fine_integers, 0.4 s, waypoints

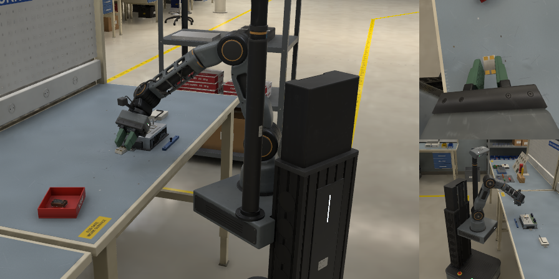R 317 368 85, -29 71 -64, 87 47 12, 24. Base. Camera -1056 1196 700, 71 -61 -35, -65 -76 1
31719,36847,8482,-11564,-20696,-6885,2389,0,0,0

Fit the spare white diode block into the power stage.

36739,30402,11940,-16375,-17923,-9810,0,5,0,-2
